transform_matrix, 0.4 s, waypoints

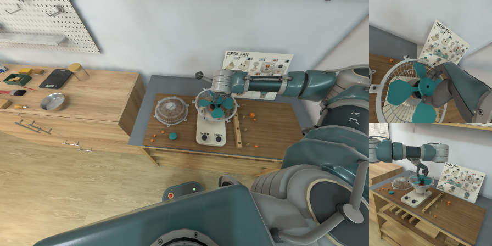R 502 -296 219, 0 -1 -100, 69 -72 1, 44, tips 15 14 124, 24 73 126, 6 74 125, -10 43 56, -22 42 51. Base. Head -14 60. Camera 118 -21 724, 48 -11 -87, -23 -97 0
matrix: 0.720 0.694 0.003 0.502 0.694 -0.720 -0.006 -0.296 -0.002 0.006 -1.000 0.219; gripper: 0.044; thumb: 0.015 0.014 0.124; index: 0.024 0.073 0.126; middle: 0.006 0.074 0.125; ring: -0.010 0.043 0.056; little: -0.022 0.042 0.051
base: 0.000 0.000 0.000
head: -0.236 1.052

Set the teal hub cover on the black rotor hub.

matrix: 0.719 0.695 0.002 0.502 0.695 -0.719 -0.005 -0.296 -0.002 0.005 -1.000 0.210; gripper: 0.030; thumb: 0.016 0.033 0.121; index: 0.023 0.062 0.123; middle: 0.006 0.067 0.123; ring: -0.010 0.042 0.056; little: -0.021 0.041 0.051
